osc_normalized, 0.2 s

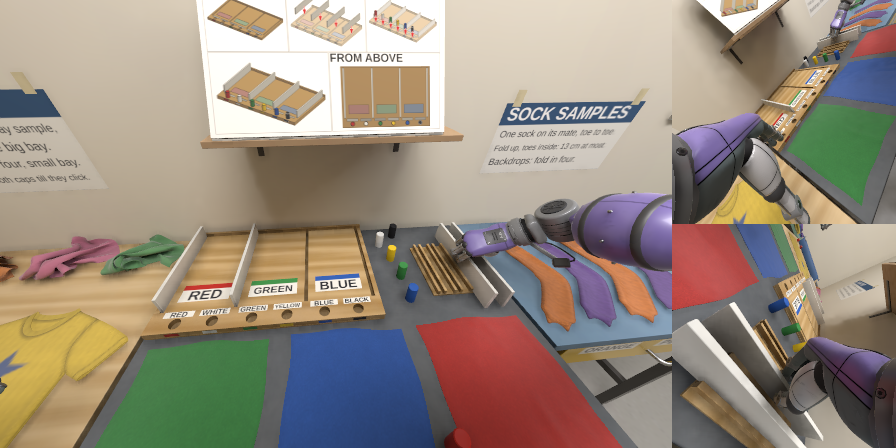R 409 -567 50, 46 -20 -87, 39 92 0, 3, tips 15 37 124, 23 55 125, 7 55 125, -10 41 61. L 400 300 202, 0 0 -100, -64 77 0, 96, tips 15 12 123, 21 -106 124, 4 -106 125, -13 -107 122. Base. Head -28 36. Camera 174 -41 493, 71 -38 -59, -47 -88 0

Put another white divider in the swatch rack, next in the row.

[0.000, 0.000, 0.018, 0.000, 0.000, 0.000, 1.00, 0.000, 0.000, 0.000, 0.000, 0.000, 0.000, 0.000, 0.000, 0.000, 0.000, 0.000, -0.006, 0.000, 0.000, 0.000, 0.000, 0.000, 0.000, -1.00, 0.000, 0.000, 0.000, 0.000, 0.000, 0.000, 0.000, 0.000, 0.000, 0.000, 0.000, 0.000, 0.000, 0.000, 0.000, 0.000, 0.000]
